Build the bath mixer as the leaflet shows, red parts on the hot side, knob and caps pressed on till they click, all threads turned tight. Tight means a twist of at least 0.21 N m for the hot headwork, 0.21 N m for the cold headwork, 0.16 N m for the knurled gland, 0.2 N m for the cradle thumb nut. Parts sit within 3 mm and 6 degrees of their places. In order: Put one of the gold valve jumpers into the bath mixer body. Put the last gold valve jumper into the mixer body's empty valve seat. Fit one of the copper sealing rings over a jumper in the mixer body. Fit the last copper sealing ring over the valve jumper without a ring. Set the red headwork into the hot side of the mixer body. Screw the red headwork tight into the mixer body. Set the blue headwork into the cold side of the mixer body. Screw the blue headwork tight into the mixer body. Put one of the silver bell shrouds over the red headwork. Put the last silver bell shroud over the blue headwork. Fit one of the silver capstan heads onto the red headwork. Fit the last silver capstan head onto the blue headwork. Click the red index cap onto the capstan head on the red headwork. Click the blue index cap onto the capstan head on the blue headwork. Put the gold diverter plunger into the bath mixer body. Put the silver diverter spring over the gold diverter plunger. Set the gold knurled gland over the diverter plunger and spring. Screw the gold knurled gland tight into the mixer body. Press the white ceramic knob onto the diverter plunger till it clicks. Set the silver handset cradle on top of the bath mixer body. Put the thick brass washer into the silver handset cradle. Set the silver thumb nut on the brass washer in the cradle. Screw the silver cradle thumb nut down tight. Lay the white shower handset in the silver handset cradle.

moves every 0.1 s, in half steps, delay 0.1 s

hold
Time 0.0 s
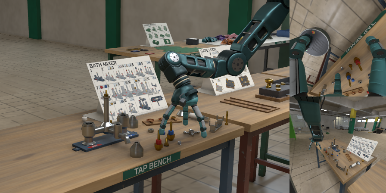C513 R537616624500600500424500565148t500416653i573542653m427542653e584562662

R500498500
R500492500e500494500
R500490500e500490500
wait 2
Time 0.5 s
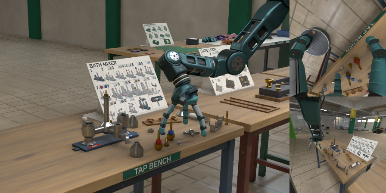C513 R537614624500600500424500565148t500416653i573542653m427542653e584561662

hold
hold
R482502502501488502500
R463506504504476505500
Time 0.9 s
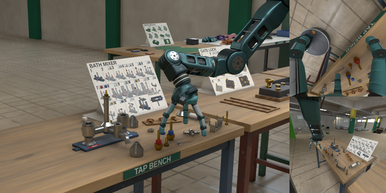C513 R537614624500600500423500564148t500416653i573542653m427542653e584561662

R456504507505468507500
R459502510505464507500
R462498513503462508500
R466496512503462508500
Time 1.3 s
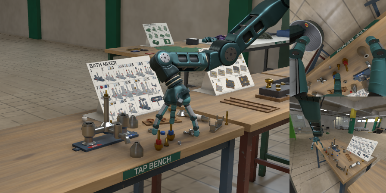C513 R528615626495600502410495544148t500416653i573542653m427542653e576552659

R470494512503462508500
R474492511503460508500
R477492512505460507500
R477490512505462507500
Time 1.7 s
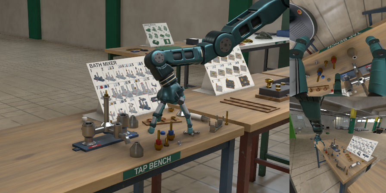C513 R521614628489599501402489517148t500416653i573542653m427542653e570543657

R477486514504462505500
R478484516504462505500
R478482516504462505500
R480482516504462505500
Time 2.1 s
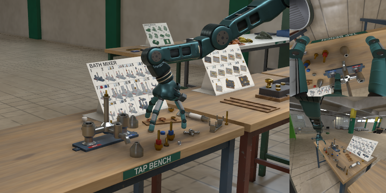C513 R517611631485599501402485489148t500416653i573542653m427542653e567537655

R481480517505462502500
R479478518507462502500
R478476521507460502500
R478474521507460502500
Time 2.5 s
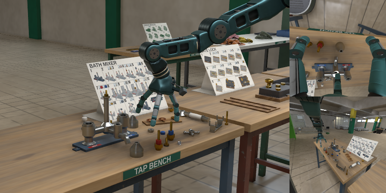C513 R512607635483599499409484461148t500416653i573542653m427542653e564531654

R478472522507462502500
R477468525508462499500
R478468529510462499500
R476462529510462499500
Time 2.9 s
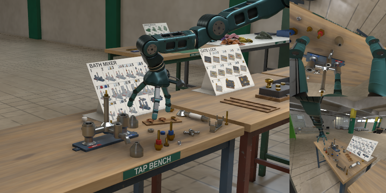C513 R507601640483599499424487436148t500416653i573542653m427542653e563528654

R478462533511464496500
R474456535511464496500
R475452536513464495500
R478450540513464493500
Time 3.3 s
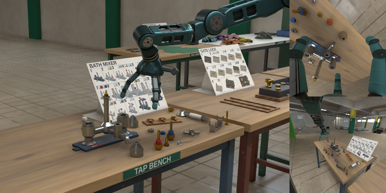C513 R502592647486599503444494417148t500416653i573542653m427542653e561523655

R479444543514464493500
R479440548516464492500
R479436550516466490500
R481432553517466488500
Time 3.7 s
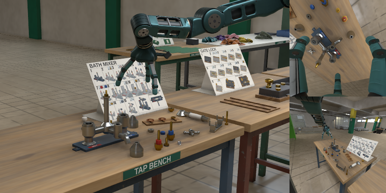C513 R497580657490599510468506406148t500416653i573542653m427542653e560522657

R484426557519468487500
R489422559518468485500
R494418561517470483500
R499416564519470483500
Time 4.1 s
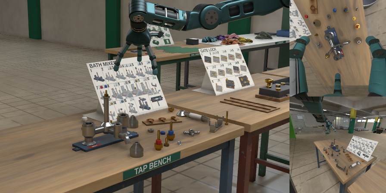C513 R494564669496598520492520402148t500416653i573542653m427542653e558519660

R504412566521472480500
R511412566520472478500
R516410564520472478500
R523412564520474478500
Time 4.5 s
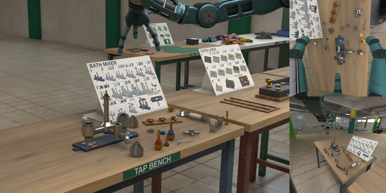C513 R496546683505594534516532407148t500416653i573542653m427542653e556518663

R528414562519476476500
R531416559519476474500
R532422555517476477500
R531436546516480480500
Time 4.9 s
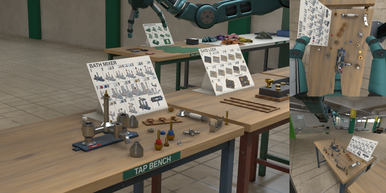C513 R502527696513587547538540416148t500416653i573542653m427542653e556519667

R521462529511488488500
R508486510504496494500
hold
hold
